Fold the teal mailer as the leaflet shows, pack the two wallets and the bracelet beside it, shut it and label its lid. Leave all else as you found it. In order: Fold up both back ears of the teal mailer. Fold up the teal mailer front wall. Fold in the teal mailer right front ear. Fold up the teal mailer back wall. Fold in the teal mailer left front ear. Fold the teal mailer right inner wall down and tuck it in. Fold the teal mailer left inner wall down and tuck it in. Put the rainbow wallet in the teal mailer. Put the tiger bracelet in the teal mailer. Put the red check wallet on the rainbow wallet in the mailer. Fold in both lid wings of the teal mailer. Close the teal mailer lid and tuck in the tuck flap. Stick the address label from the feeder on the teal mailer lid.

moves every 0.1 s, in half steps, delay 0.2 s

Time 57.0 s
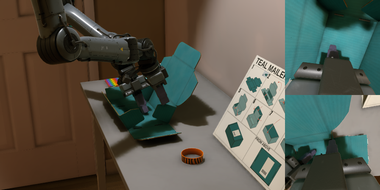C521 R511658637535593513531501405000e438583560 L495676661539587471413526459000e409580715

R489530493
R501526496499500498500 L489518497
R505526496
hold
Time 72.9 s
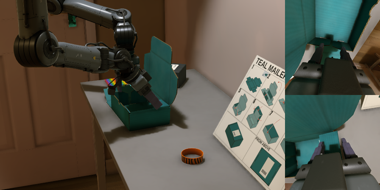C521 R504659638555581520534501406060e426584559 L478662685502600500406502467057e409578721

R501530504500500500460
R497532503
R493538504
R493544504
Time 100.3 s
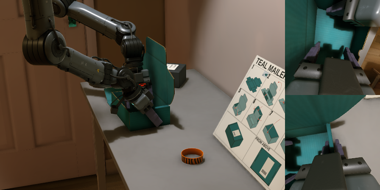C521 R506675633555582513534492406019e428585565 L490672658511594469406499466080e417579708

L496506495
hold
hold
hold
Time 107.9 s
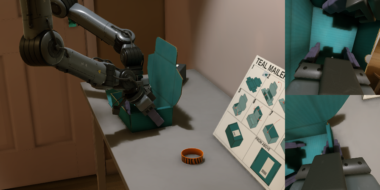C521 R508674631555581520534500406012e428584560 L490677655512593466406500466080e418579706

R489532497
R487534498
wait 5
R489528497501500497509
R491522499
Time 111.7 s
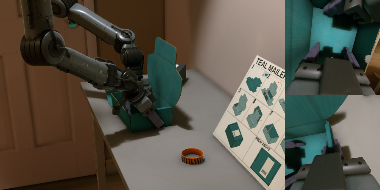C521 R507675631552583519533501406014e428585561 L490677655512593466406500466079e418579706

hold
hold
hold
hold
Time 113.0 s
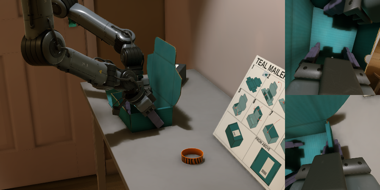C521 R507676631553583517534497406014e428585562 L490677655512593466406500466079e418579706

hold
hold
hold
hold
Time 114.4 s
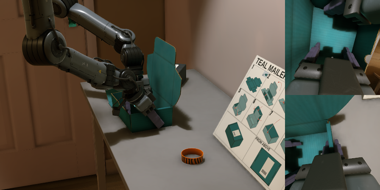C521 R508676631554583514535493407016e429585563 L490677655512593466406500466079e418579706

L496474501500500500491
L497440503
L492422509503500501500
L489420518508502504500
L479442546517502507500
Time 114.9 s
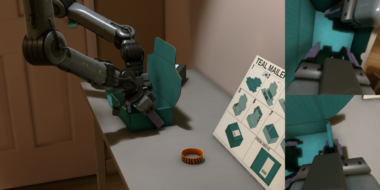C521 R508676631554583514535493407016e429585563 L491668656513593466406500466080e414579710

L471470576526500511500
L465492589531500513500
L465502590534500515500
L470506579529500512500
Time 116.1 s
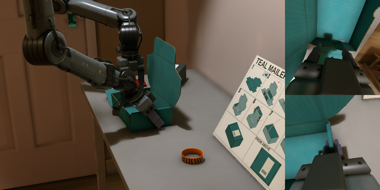C521 R508676631554583514535492407016e429585563 L482661682500600500406500466070e414577718

hold
hold
hold
hold
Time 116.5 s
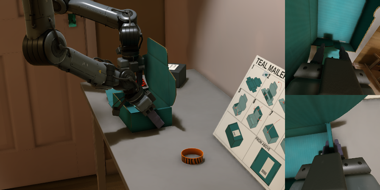C521 R508676631555583514535492407016e429585563 L482662683501600500406500466050e414577718

R489538493500504487490
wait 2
R489538493500504487510
R491536490497504484506
R493534490494504481500
R493532490492504480500
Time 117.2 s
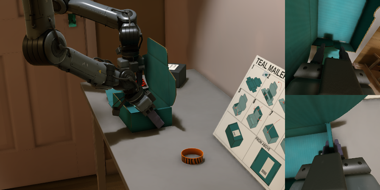C521 R508676631554583514535492407015e429585563 L483663683501600500406501466049e414577718

R493532490492502480500
hold
hold
hold
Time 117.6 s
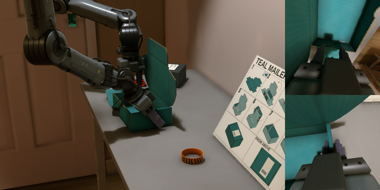C521 R508675630558581510535486407023e429585564 L483663683501600500406501466049e414577718

hold
hold
R488528495505504494500
R489520497510504499500
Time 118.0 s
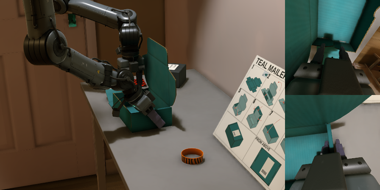C521 R508675630558581510535486407023e429585564 L483663683501600500406501466049e414577718

R494512500512504498503
R499502503513502496503
R501490504515502495503
R501482504514500498503
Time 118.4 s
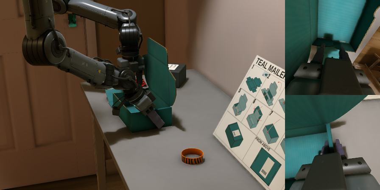C521 R508675631555583514534493406022e428585562 L483663683501600500406501466049e414577718

R501486502510500499503
R498496501504500499503
R496502501499500498503
hold
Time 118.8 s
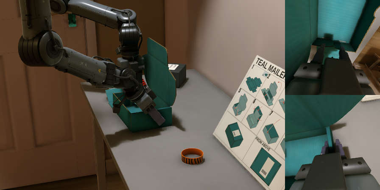C521 R508672631555581520534501406025e427584560 L482662683501600500406501466049e414577718

R496504499500500500500
hold
hold
R497502499
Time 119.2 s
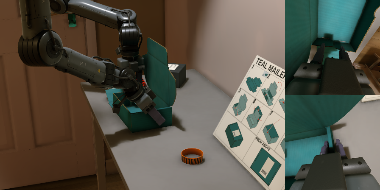C521 R508672631556581520534500406025e427584560 L482663683501600500406501466049e414577718

hold
hold
hold
R496502499
R493502498
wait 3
L486490502499496503460
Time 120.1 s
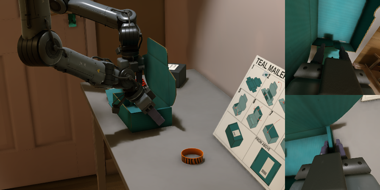C521 R508672631556581520534500406025e427584560 L482663683501600500406501466049e414577718

L486468509497490503460
L490466522490474503460
L494478535485458500500
L488492542485450500500
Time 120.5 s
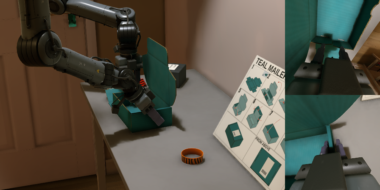C521 R507672631555581520534500406025e427584560 L480658684500600498408500460048e411578718

L487500546485446500500e452510509
L490504547483444499500
L488504548483444499460
L488502548483444499500
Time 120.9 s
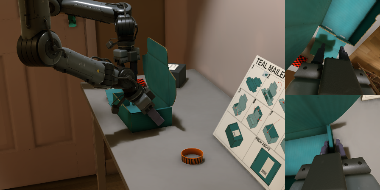C521 R507672631555581520534500406025e427584560 L478656693503599487430493429033e401580721

L490504547483444499500
L490504547483444499500
L488502548483444499500
L488504548485444498500
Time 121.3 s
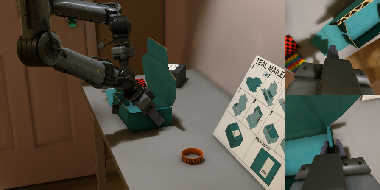C521 R507672631555581520534500406025e427584560 L476657704512597477466482408000e391581722

L489504545485444498500
L488506543483446499500
L488512543483450499500
L492528534482460497500
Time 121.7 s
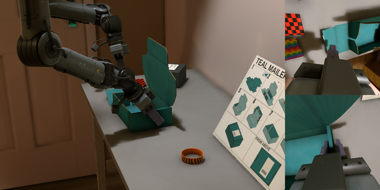C521 R507672631555581520534500406025e427584560 L473658714524593472507470405000e382581720

L495542523482474495500
L497546511484486497500
L500544506488496495500
L501526502492500496500
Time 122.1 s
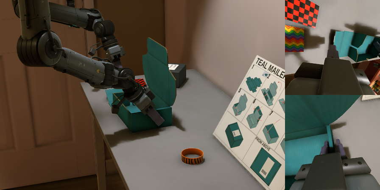C521 R507672631555581520534500406025e427584560 L471665721533588467530457415000e381582719

L498510501
hold
hold
hold
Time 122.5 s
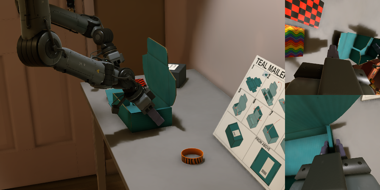C521 R507672631555581520534500406025e427584560 L471669721535586463530452417000e383582719

hold
L502500499
L506498498
hold
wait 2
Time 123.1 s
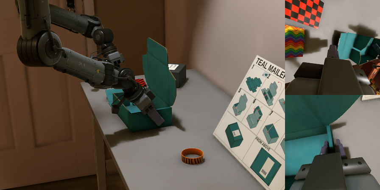C521 R507672631556581520534500406025e427584560 L472669721535586463530453417000e383582719

R500508500500500500495
R500516500 L501504497
R496520501 L505518490
R494518500 L509530481
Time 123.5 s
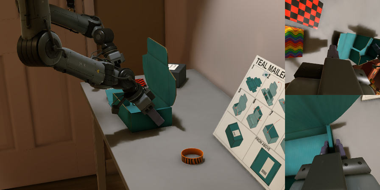C521 R507674631555581520534500406025e427585561 L472669721535586463530453417000e383582719

R495516497 L509522476
L505506477
R495514497 L505494482
L503490482
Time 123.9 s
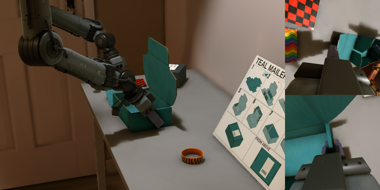C521 R507675631554582520534500406020e427585561 L474674717535586463530453417000e386582717

L505486475
L508486466e496506474
L512488458
L513488460
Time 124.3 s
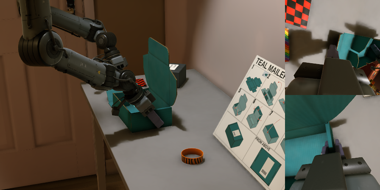C521 R507675631554582520534500406020e427585561 L475671712535586463530453417000e384583713

L512484465
L513478460500500500540
L512472465506498498540
L515468466513496496540
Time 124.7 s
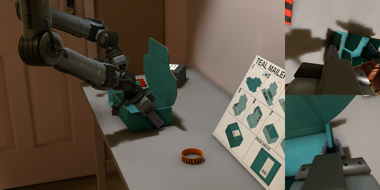C521 R507675631554582520534500406020e427585561 L478668704535586464530453417000e384584709

L516462466522496495540
L519460467529494493540
L520464464535492491531
L520472462536492489500
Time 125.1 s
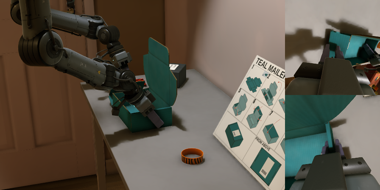C521 R507675631554582520534500406020e427585561 L481660697537589476531463412036e377585704

L520480464536494487500
L517490467535496485500
L514496471534498483500
L510500478531498486500
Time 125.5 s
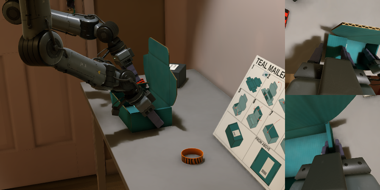C521 R507675631554582520534500406020e427585561 L486655689546589501533484407060e377583711

L505502490518498492500
hold
hold
hold
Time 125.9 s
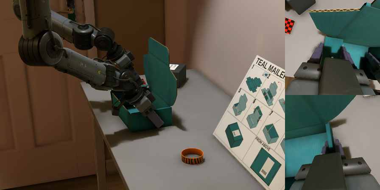C521 R507675631554582520534500406020e427585561 L488654685553583517534498406060e383583713

L499506509487500492512
L498514515472500486500
L495524512466500485500
L498526501467500489500e475496506
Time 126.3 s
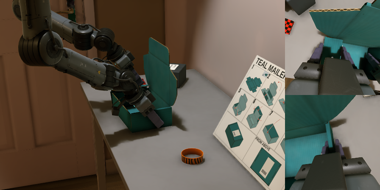C521 R507675631554582520534500406020e427585561 L489655686556582511534490406060e378583714

L500520492479500494500
L502516480493500498497
L507516470506500500500
L508520466515502502500
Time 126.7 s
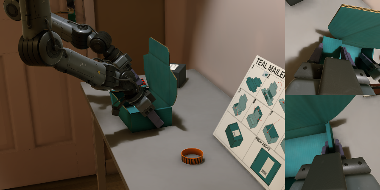C521 R507675631554582520534501406020e427584561 L488658688561579498533472410073e374582714

L513522460518504505500
L513528456519504509500
L511528463510504505500
hold
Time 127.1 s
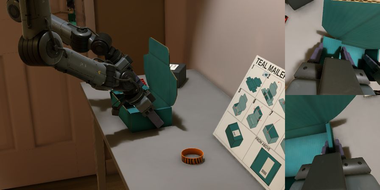C521 R507675631554582520534501406020e427584561 L489658685558580513535489407061e382584710

L505524477491506497507
hold
hold
hold
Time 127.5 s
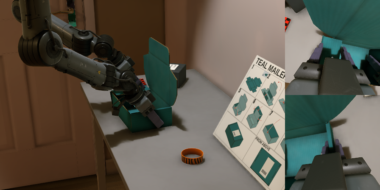C521 R507675631554582520534501406020e427584561 L490659684557581517536495407061e383584709

hold
hold
hold
hold
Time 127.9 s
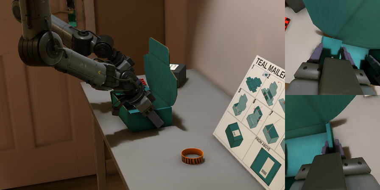C521 R507675631554582520534501406020e427585561 L490659683557581517536495407061e383584709

hold
hold
hold
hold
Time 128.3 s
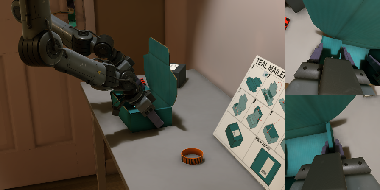C521 R507675631554582520534501406020e427585561 L490659683557581517536495407061e383584709

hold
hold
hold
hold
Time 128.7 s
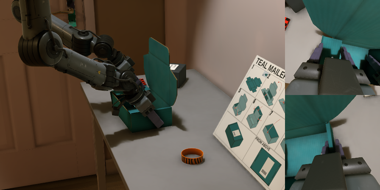C521 R507675631554582520534501406020e427585561 L490659683557581517536495407061e383584709

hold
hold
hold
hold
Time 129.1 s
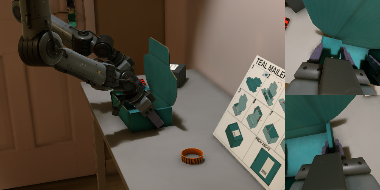C521 R507675631554582520534501406020e427585561 L490659683557581517535494407061e383584709

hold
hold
L500510492504504505509
L496498501514504510510
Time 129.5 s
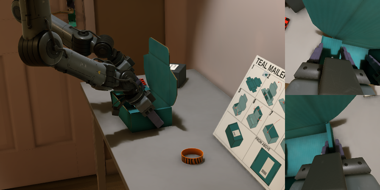C521 R507675631554582520534501406020e427585561 L490659683557581517535494407061e383584709

L494494508513502508510
L493492513508502504522
L493498511501500502500
R497514497 L495500510496500499515
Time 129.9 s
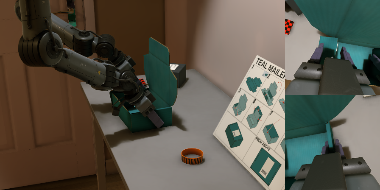C521 R507675631554582520534500406020e427585561 L489658684553582523534505406070e386584710

L495502510493500498500
L493504511491500499500
L496506508489500497500
L497508505488500495500
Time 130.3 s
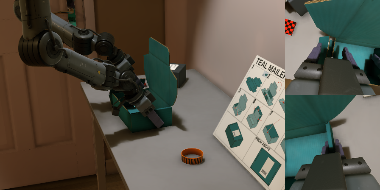C521 R507675631554582520534500406020e427585561 L488658686553582520534501406071e383584711

L497510505483500493500
L496510501476500491500
L496510499474500491500
L497510497479500494500
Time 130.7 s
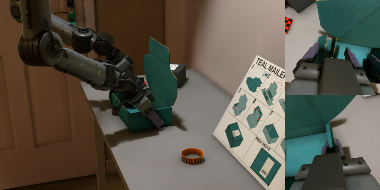C521 R507675631554582520534500406020e427585561 L488659688557582511534489407087e377583712

L497506499488500495500
hold
L498502501498500501500
hold
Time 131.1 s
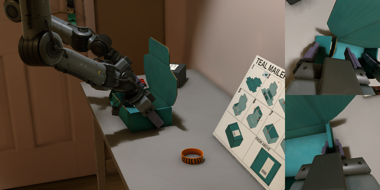C521 R507675631554582520534500406020e427585561 L488661687561580501533476409087e374583712

L499502498
hold
hold
L499476503e495496516
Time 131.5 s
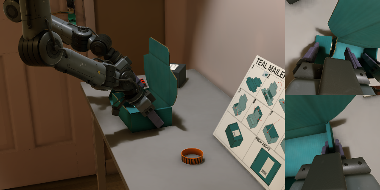C521 R507675631554582520534500406020e427585561 L488661687560580501533476409087e375583712

L496448508500502500464e486492523
L491436519497502503500e477488526
L485442526494502506460
L477464541487504511460
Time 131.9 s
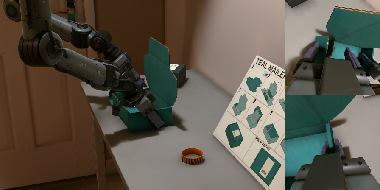C521 R507675631554582520534500406020e427585561 L488653688560580500533475409087e372581716

L468490552479506513463
L464514558476508516500
L466530551476508516500
L473532540479506513500
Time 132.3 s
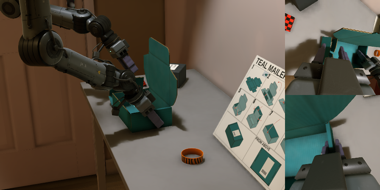C521 R507675631554582520534500406020e427585561 L482647697553584488532467411031e368579720

L480526529484506509500
L488514516491504505500
hold
hold
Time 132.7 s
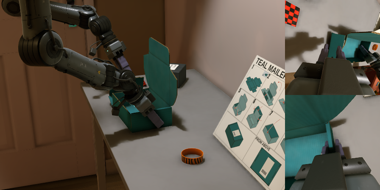C521 R507675631554582520534500406020e427585561 L477653705546585474531458415030e370578723

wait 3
L498502501
hold
L496502501
hold
hold
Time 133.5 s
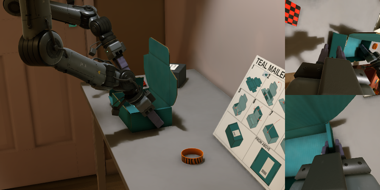C521 R507675631554582520534500406020e427585561 L477653705545585474531458415030e370578723

hold
L497532511499502504500
L496566520497504509500
L497586516495506512500
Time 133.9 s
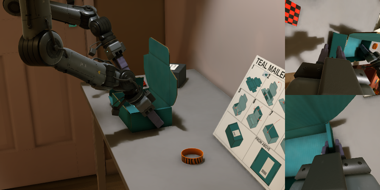C521 R507675631554582520534500406020e427585561 L477656706544586473531458415030e372579724

L498590507495506512500
L501562496
L503526484
L502506480500500500500
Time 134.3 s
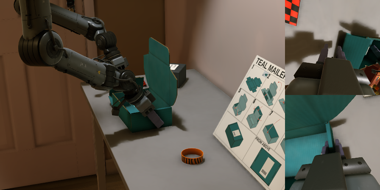C521 R507675631554582520534500406020e427585561 L477673708537588469531457415030e383580723

L506496479497500499500
L507486481492498494500
L508478479486496490500
L509476476487494485500
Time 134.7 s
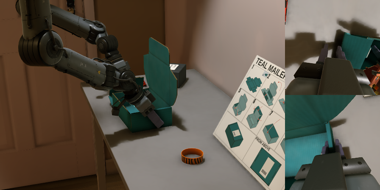C521 R507675631554582520534500406020e427585561 L479672703539586467530454416030e383581721

L513478473491494484500
L513482473493492485500
L514484472493492485500
L513490475498494488500
